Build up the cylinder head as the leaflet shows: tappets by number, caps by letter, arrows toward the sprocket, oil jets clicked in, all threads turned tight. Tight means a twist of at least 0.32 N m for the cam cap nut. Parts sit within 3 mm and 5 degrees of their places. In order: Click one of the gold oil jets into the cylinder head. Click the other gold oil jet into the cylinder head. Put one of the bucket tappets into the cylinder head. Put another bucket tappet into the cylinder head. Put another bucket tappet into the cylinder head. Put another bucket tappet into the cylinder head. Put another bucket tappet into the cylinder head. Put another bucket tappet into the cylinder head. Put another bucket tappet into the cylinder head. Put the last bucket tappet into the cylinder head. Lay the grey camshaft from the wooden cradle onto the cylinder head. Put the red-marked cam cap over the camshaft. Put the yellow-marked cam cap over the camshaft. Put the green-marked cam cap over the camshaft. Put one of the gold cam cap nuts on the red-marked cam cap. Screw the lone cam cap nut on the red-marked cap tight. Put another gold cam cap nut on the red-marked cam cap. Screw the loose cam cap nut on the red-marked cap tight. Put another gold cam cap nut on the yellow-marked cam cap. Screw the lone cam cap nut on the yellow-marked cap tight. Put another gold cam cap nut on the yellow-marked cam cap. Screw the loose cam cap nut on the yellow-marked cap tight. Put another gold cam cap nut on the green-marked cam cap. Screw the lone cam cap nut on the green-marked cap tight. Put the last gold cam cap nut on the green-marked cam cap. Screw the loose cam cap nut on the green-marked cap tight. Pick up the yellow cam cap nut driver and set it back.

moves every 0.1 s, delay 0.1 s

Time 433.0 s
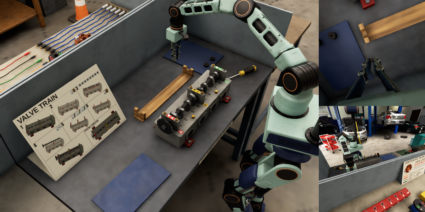C546 R519764597500600500432500426009e589670549

hold
hold
hold
hold
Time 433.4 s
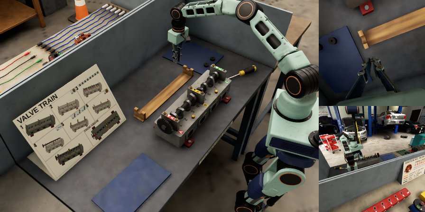C546 R520765596500600500432500426009e590670549

hold
hold
R505496496500493500500
R511492491500486500500
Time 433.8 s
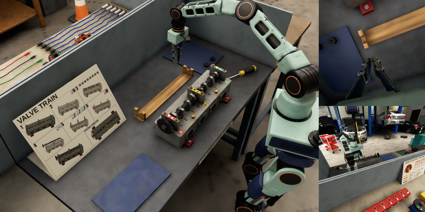C546 R520765596500600500433500425009e591668549

R517486485500478500500
R521482480499471500500
R524480478499467500500
R525480478499466500500e532475498
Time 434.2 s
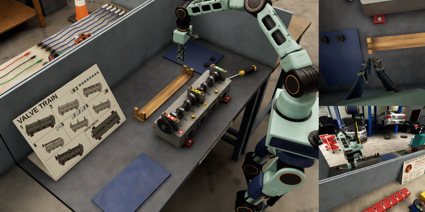C546 R528758589500600501465501406009e602656548

R525480478499466500500
R525481479499466500500
R525481478499466500500
R525480478499466499500
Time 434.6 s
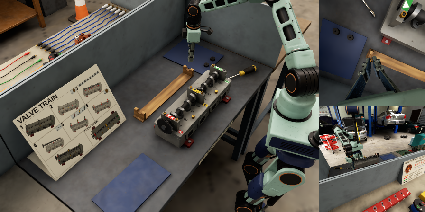C546 R540750579499600501517501401009e616645546

R524480478499466499500e529485493
R525480478499466499500e531487493
R525480479499466500500
R525480478499466500500
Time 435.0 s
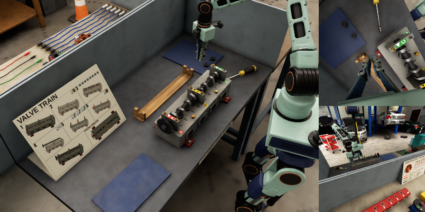C546 R551741570500600501564501423009e630637541

R525480478499466500500
R525481478499466499500
R525481479499466499500e531494490
R524481479499467500500e532498491
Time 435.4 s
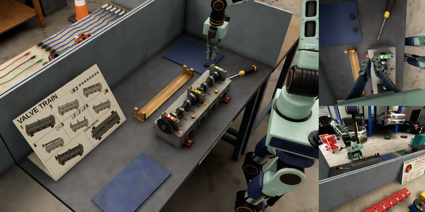C546 R563731559500600501596500471009e643632535

R525486478499466500500
R523494479499468500500
R517510485499476499500
R511524491499485499500
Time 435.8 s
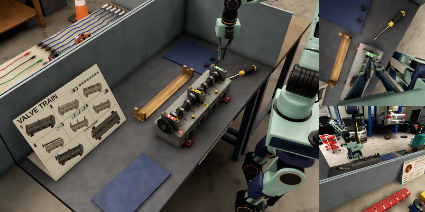C546 R573728551499600501599500514009e655633533

R504524496
R501516499
R500507499500500500500
hold
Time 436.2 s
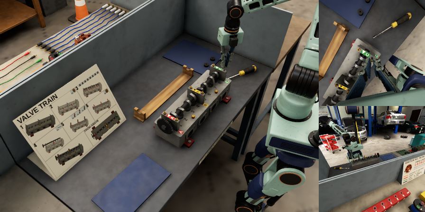C546 R575737550500600500597500523009e655635535

hold
hold
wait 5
R500500501
hold
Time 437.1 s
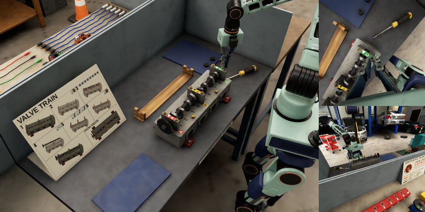C546 R575737550500600500597500522009e655635535

hold
hold
R500503501
R500506501
R500507500
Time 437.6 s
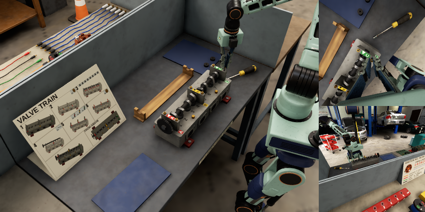C546 R575738550500600500597500522009e655636536

R500505500
R500504500
R500504501
hold
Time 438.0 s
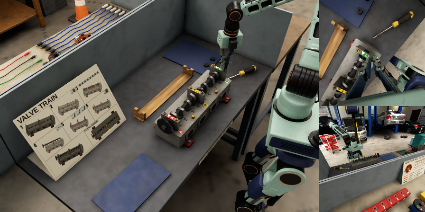C546 R575740550500600500597500522009e655636537

hold
hold
R499501501500523500500e496493494
R499501501500546500500
R499501501501554500500
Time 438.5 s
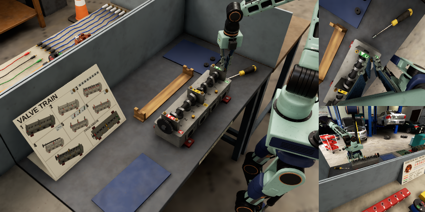C546 R575740550500600499600500499009e652633534

R499501501501555499500
R499501501500556499500e481480481
R499501501500555499500
R499501501501556500500e480483482
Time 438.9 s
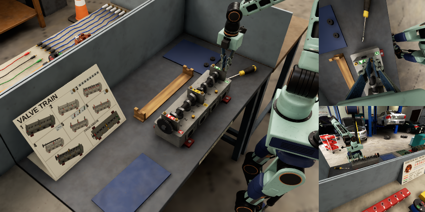C546 R575740550500600499566499425009e645624525

R499501501501555499500
R499501501500555499500
R499501501500556499500
R499501501501555499500e483492485
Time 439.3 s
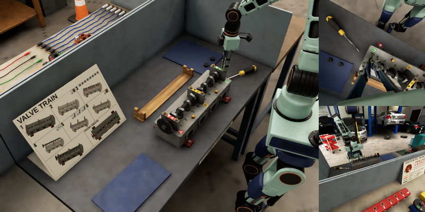C546 R575740550500600499488499401009e636618517

R499501501501555499500
R499501502501555500500
R499501502501555499500
R499501502500554499500e489497493
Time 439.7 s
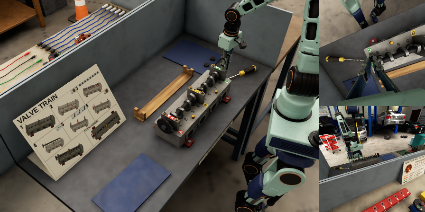C546 R575740550500600500419500442009e630615511

R499501502501556500500
R499501502501555500500
R499501502501554499500
R499501502500556499500e492498495
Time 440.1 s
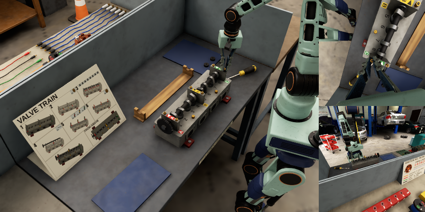C546 R575740550500600500402500522009e625614507

R500501502501555499500
R500501502501555499500
R500501502501555499500
R500501502501556500500e495499496
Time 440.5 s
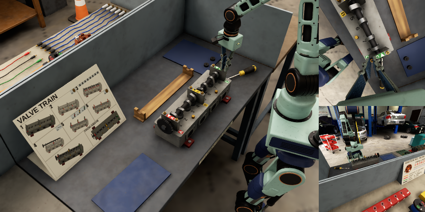C546 R575740550500600499451501587009e622613504

R500501501501555500500
R500501501500555499500
R500501501500551499500
R500499501501531499500
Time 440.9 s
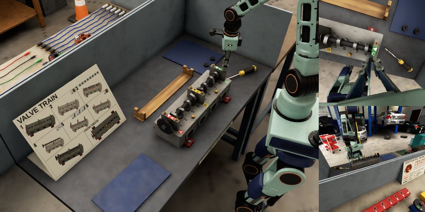C546 R575740550500600499540501592009e620612502

R500498501501511500500
R500497501500502500500
hold
hold
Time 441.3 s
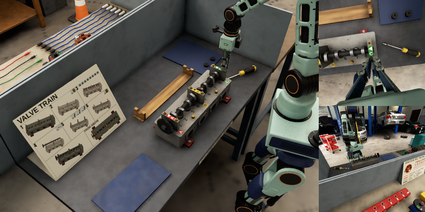C546 R575740550500600500549500587009e619612502

R500500501500500500510
R501503500500498500507
R501503500500488500500
R500502499500476500500
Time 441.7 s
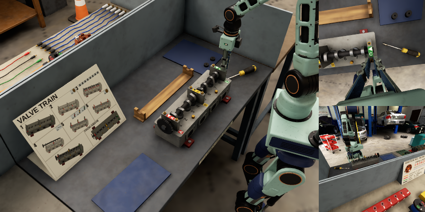C546 R575741550500600500545500589016e619612503

R500500499500462500500e506501504
R500500499500451501500
R501500500500445501500
R500500500500445500500
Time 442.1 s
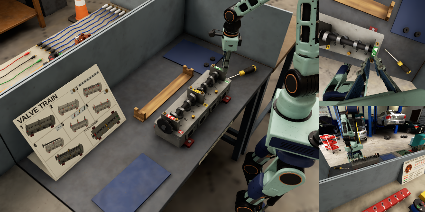C546 R575741550500600500485500599016e622613504

R500500500500445500500e508502508
R500500500499445501500
R500500500499446501500
R499500500500444501500
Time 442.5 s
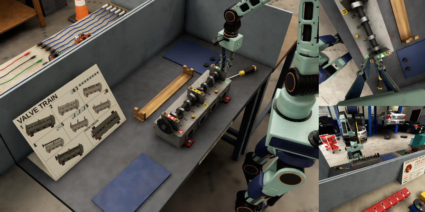C546 R575741550500600500416500554016e625613507

R500500500500446501500e510503507
R500500500500446500500
R500500500500445500500
R500500500500446501500e513504511
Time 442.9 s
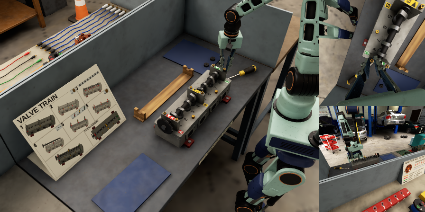C546 R575741550500600500403500474016e629615510

R500500500500445501500
R501501500500446500500
R500500500500446500500e515508513
R500500500500445500500
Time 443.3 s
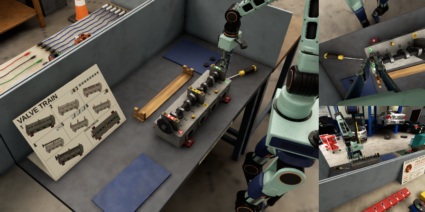C546 R575741550500600500455500411016e635617516

R500500500500445501500
R499500500499446501500e519512518
R500500500500446500500
R500500501500446500500e519516519
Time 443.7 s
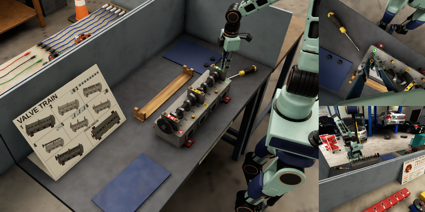C546 R575741550500600500536500407016e643622523

R500500499500445500500
R500500500500445501500e520521521
R500500500500446501500
R500501501500450500500
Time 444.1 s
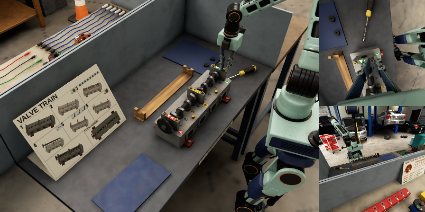C546 R575741550500600500593500464016e651631532

R500501500500468500500
hold
hold
R500500500500501500484
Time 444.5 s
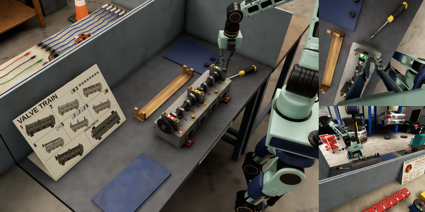C546 R575741550500600500600500502016e653634535

hold
R500500500500500500500
hold
hold
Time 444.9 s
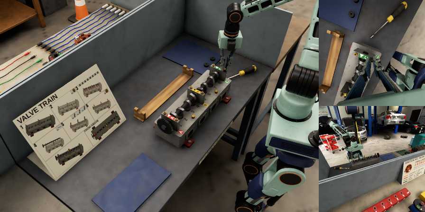C546 R575741550500600500600500502009e653634535

hold
hold
hold
R500500499500523500500
R500500499500547500500e487483485
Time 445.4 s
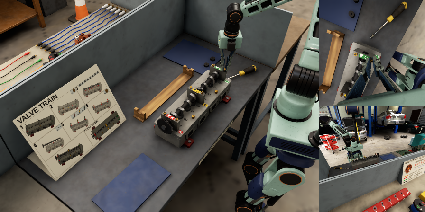C546 R575741550500600500599500488009e652632533

R499500499500554499500
R499500499500554499500
R499500499500554499500
R499500500500555500500e481484482
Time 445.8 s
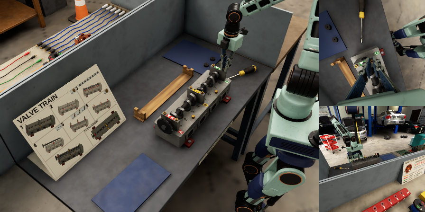C546 R575741550500600500549500413009e644623525

R499500500500555500500
R499500500500554499500
R499500500500555499500e482490484
R499500500500555499500
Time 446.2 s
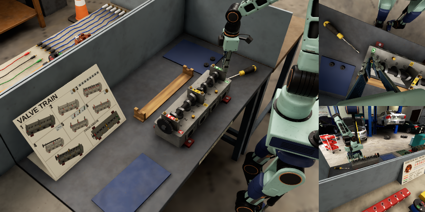C546 R575741550500600500478500402009e637618517

R499500501500555499500
R499500501501555499500e486494489
R499500501501555499500
R499500501501554500500
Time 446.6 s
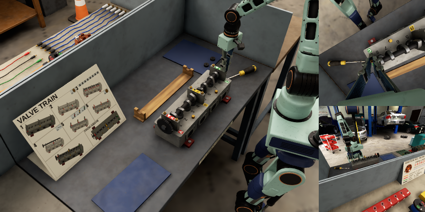C546 R575741550500600500412500452009e630615512

R499500501501554500500
R500500501500554499500
R500500501500554499500e492498495
R500500501501554499500
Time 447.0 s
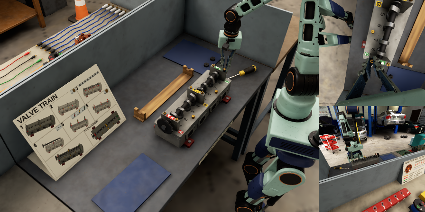C546 R575741550500600499405500532009e626614508

R501500501501554499500
R501500501500554499500
R501500501500556499500
R501500501500555499500e495500496
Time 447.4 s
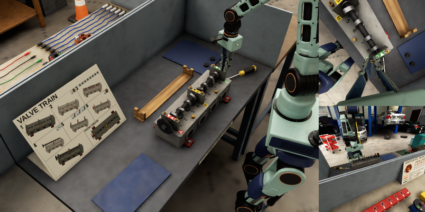C546 R575741550499600500461500592009e622613505

R501500501500554499500
R501500500500549499510
R501500500500520499507
R501500500500486499500
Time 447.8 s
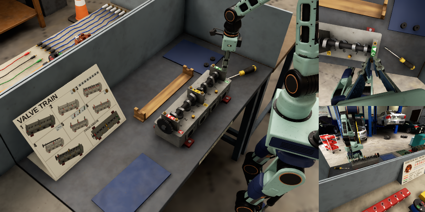C546 R575741550499600500520500598018e620613503

R500501500500463500500
R500500500500451500500e507501506
R500500500500447500500
R500500500500446501500
